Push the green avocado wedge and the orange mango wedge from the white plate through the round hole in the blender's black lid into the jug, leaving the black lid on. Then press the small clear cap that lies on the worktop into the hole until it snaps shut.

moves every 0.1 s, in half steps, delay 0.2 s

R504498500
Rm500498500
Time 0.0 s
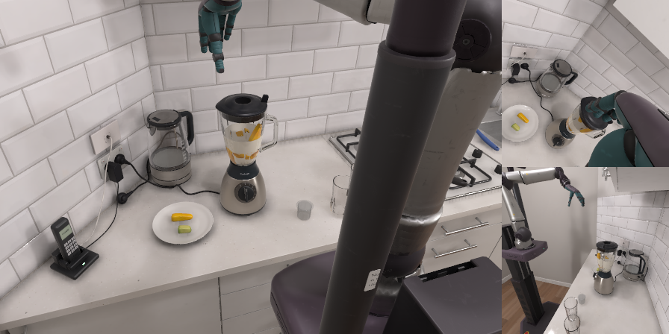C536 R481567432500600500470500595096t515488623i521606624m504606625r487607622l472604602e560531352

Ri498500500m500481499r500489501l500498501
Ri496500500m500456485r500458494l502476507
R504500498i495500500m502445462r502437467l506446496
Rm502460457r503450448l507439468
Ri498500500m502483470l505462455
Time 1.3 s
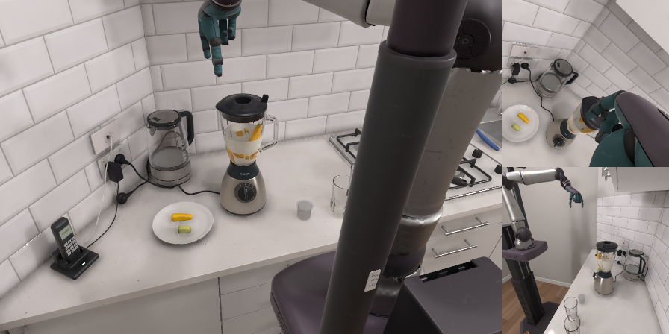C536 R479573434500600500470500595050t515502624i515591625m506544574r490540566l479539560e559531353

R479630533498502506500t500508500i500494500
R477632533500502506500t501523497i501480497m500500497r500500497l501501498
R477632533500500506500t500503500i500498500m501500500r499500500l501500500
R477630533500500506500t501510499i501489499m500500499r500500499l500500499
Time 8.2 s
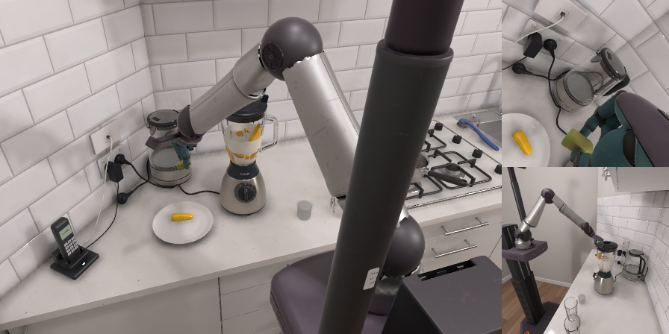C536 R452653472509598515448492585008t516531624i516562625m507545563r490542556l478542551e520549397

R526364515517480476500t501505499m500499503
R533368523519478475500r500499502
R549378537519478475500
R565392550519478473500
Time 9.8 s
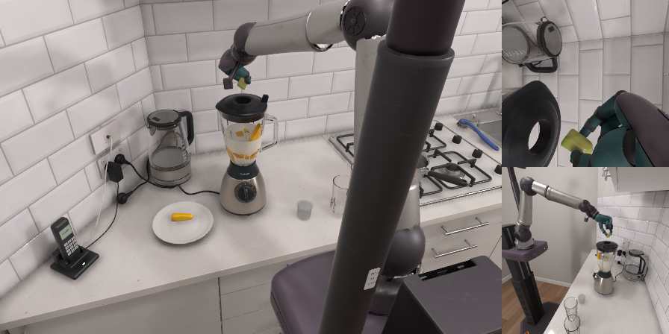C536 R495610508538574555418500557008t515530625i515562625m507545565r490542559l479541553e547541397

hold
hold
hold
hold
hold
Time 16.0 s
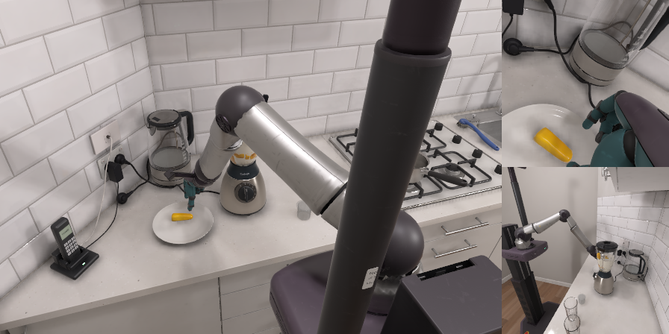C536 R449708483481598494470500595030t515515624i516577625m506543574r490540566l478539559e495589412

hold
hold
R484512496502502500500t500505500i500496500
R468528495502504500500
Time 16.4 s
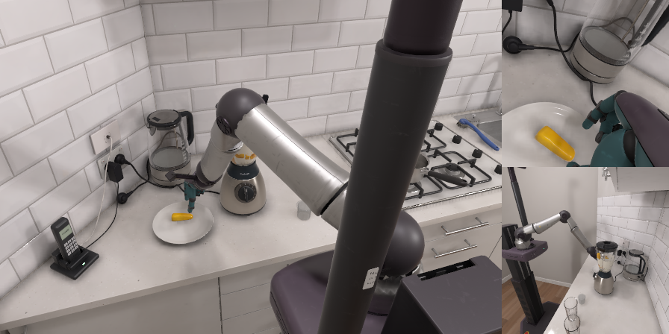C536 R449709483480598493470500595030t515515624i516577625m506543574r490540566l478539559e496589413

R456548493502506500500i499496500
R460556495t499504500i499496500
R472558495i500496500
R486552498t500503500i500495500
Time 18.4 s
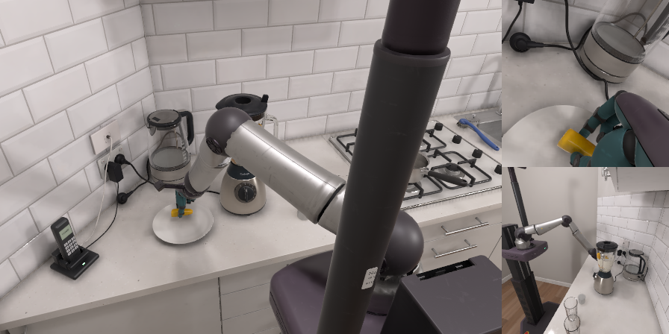C536 R441711483481598495473499596009t515528624i516560625m506544569r490540561l479540555e493591411

R512354500515484478500t501507499i501493498e580398512
R512354500517482476500t501508498i501492497m500501498r499501499l500501499
R512354498517480476500t501510497i501491497m500501498r499501498l500501499
R512356500515480476500t502511497i502490497m500501498l500501498
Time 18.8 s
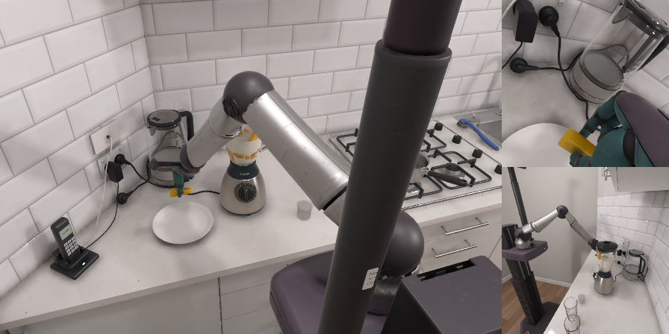C536 R443691483489599501466496594010t515527624i515560625m506544566r491541559l479541553e501577411

R512356500515482476500t501510498i501491498m500500498r500501498
R512356500515482476500t501511498i501490497r500501499
R512356500517482476500t501507499i501493498
R514356500517480478500t501504499i501496499m500500501r500500501l500499501
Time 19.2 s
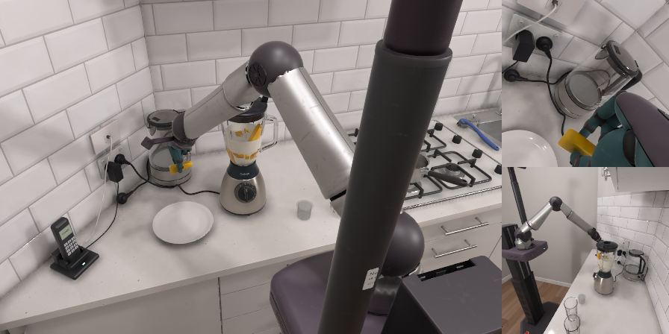C536 R445665484503599510454492589010t515528624i515560626m506545564r490542556l478542551e514561409

R514358500517480476500m500500502r500500502l500499502
R518358503517480476500e547460479
R528362507517480474500m500499502r500500502
R540366511517480474500
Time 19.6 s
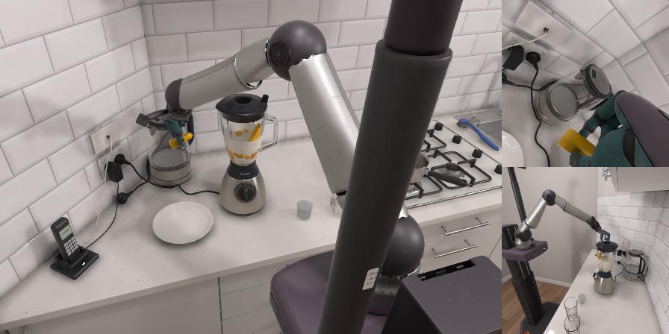C536 R447641485515597521444491582010t515527624i516561626m506545565r490542558l478541552e522553404

R557376522519480475500
R575390530519478473500
R595412541519478473500
R611436549517480474500
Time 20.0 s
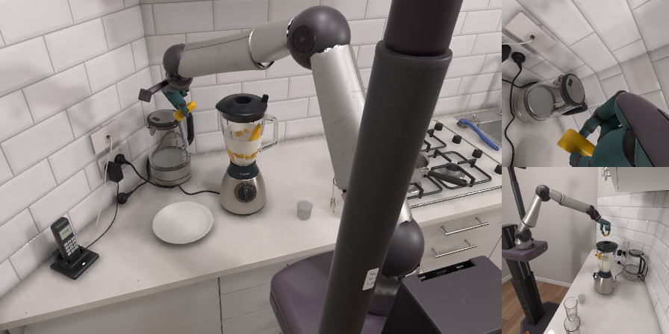C536 R454620488525591533433492574010t515527624i516561626m506544566r490542559l478541553e530546400

R621460553517482476500
R626478558515482478500
R628494558515484480500
R626502558513486482500
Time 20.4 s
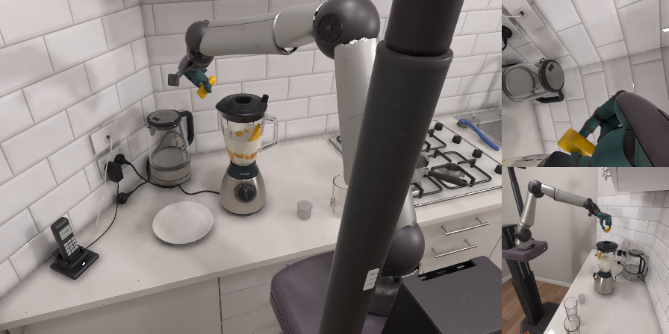C536 R471609496533583545424495565010t515527624i516561626m506544566r490542559l478541553e540542397

R611504549510488484500
R587504538508490488500
R555502524e526500507
Re516500506
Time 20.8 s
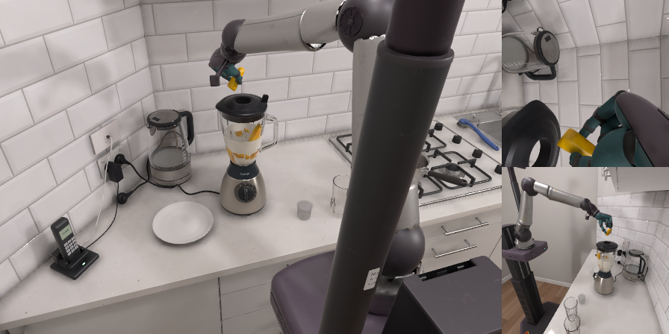C536 R491609506537576553419499558010t515527624i516561626m506544566r490542559l478541553e547541397

hold
hold
hold
R500504496508500494500
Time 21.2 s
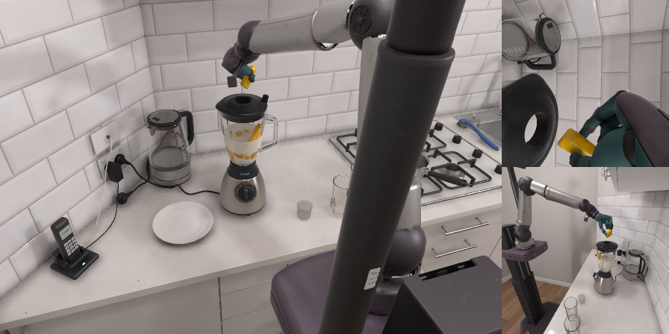C536 R496609509538574555418500557010t515527624i516561626m506544566r490542559l478541553e549541398

R498510494516498488500
R494518490526496483500
R492520488533496479500
R490522486537494477500
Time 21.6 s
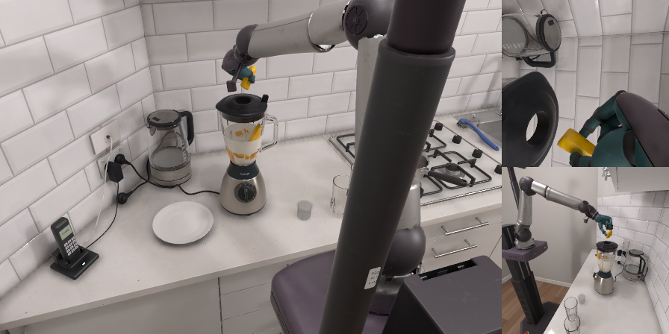C536 R495611508541568561417500556010t515527624i516561626m506544566r490542559l478541553e545540395

R490524488537494475500
R490524488537494477500
R492524490535494479500
R494526492530494483500
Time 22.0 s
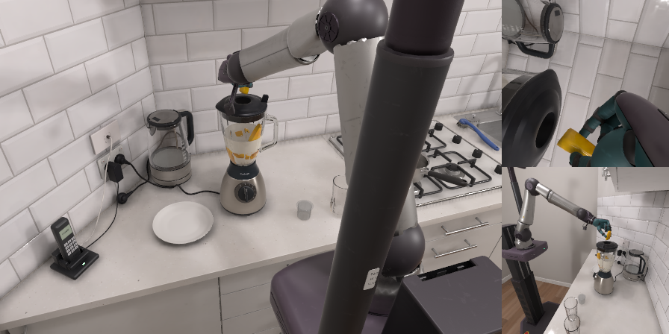C536 R494614507547549573416501554010t515527624i516561626m506544566r490542559l478541553e535540391

R496530492524496487500
R496538492516498490500
R498542494
R500532496
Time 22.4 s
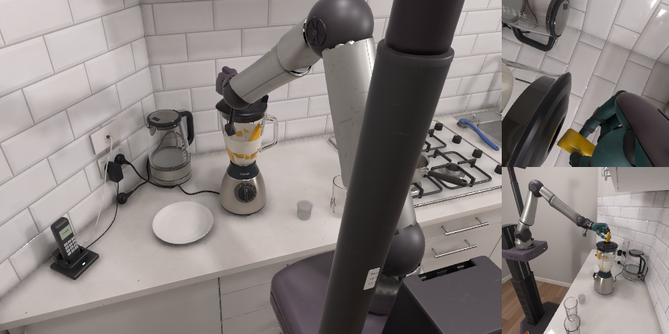C536 R493619506549533581415500552010t515527624i516561626m506544566r490542559l478541553e532543394

hold
hold
hold
hold
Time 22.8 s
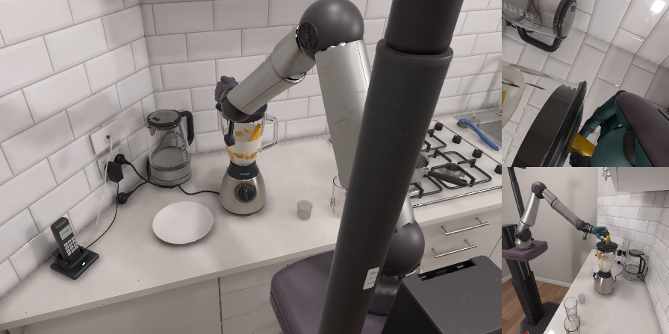C536 R492623506549531581414500552010t515527624i516561626m506544566r490542559l478541553e530545397

hold
R504500498t501503499i500498499
Rt500499500i500499500
Rt500498500i500502500
R504492496t500496500i500504500
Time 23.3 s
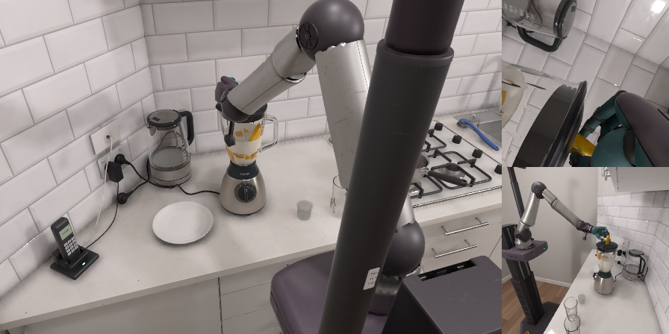C536 R492623506549531581414500552011t516527624i516561626m506544566r490542559l478541553e530545397

R506468488498500502500t500490500i500514499m500500502r500499502l500500501
R517444478496502506500t500480500i500523500r500498503l500500503
R549436471488508516500t499472500i499530500m500500502r500499504l501498505
R587446466481516525500t499481500m500500506r500499504
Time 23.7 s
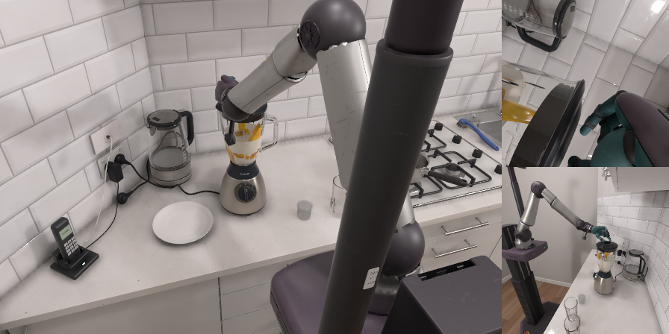C536 R493619505549532581415500552029t516516625i516575626m506544568r490541561l478541554e532543394

R617464467475520531500r500500502l501499503
R629478470473522535500r500500502
R629488472471522535500m500500502l500500501
R625498473471522535500l500500501
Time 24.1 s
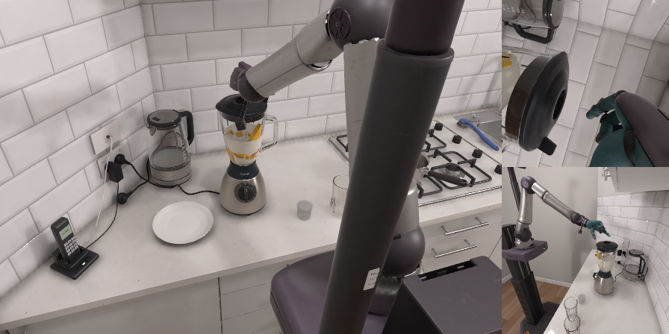C536 R509613499550549571420494560058t515497625i515596626m506544573r490540565l479539559e542536383

R617514473471522535500r500500501
R609532475471522535500
R597554479473522535500
R583574482473522535500
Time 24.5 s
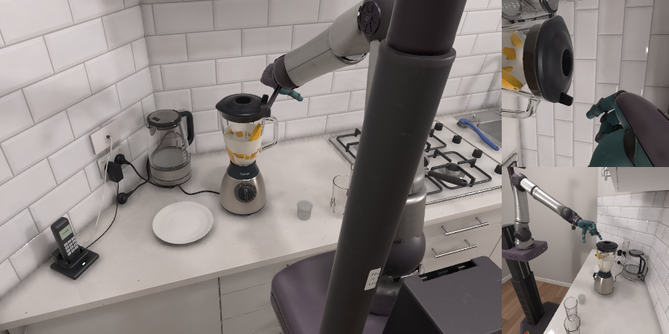C536 R528615494546569555430490571058t515497625i515596626m506543574r490540566l479539560e548533376

R564586488477520531500e493510534
R546594491477516525500e465516543
R534596493481514521500e435524548
R524608493481514521500e418534562
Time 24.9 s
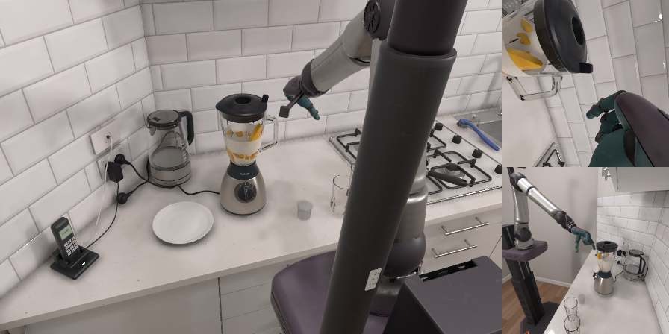C536 R539629492537584540441488580058t515497625i515596626m506543574r490540566l479539560e548534380

R520620495483516524500e420544576
R520632499481516523500e431554592
R520636499481516525500
R520638499481516525500
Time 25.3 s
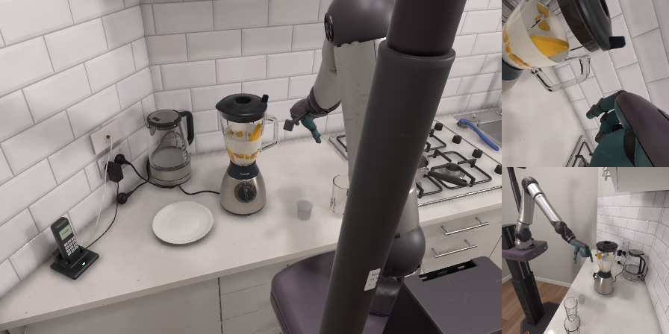C536 R542648491529592528449490585058t515497625i515597626m506543574r490540566l479539560e536541392

R518640497481516525500
R516640496481516525500
R518640497481516525500
R518640497481516525500e509594600
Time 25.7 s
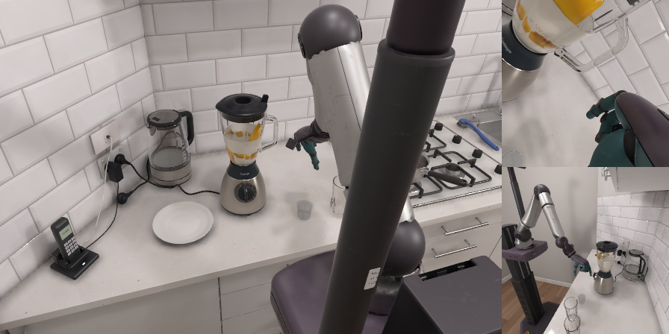C536 R544672490517597515458494591058t515497625i515597626m506543574r490540566l479539560e531552409

R518636497481514523500e517596595
R514620496483512522500e520588579
R512594496487510518500
R508558496
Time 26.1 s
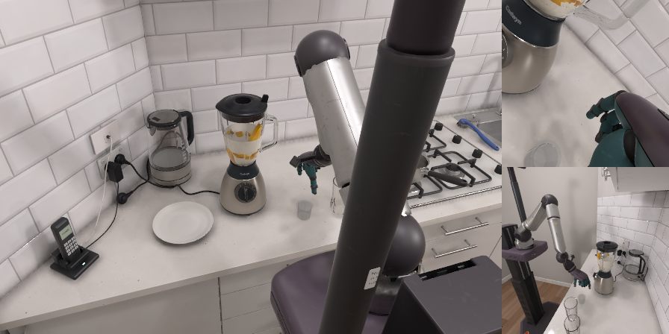C536 R546694490504600503466499594058t515497625i515597626m506543574r490540566l479539560e533567425

hold
hold
hold
hold
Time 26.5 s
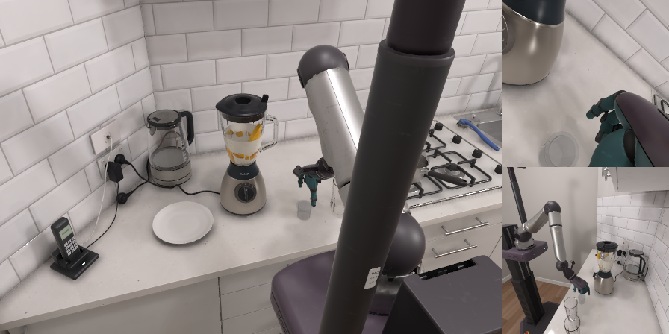C536 R547702489500600500469500595058t515497625i515597626m506543574r490540566l479539560e535573429

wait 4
R498520496t500504500i500496500
R496540492498502500500
R496560490t500504500
R496564492t500504500i500497500
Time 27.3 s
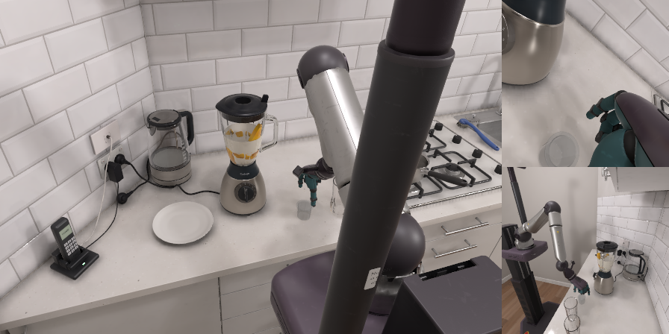C536 R547703489500600500469500595055t515499625i515594626m506543574r490540566l479539560e534575430

R498560494t500504500i500497500
R500552496t500504500i500497500
R500534496t500504500i500497500
Rt500504500i500497500
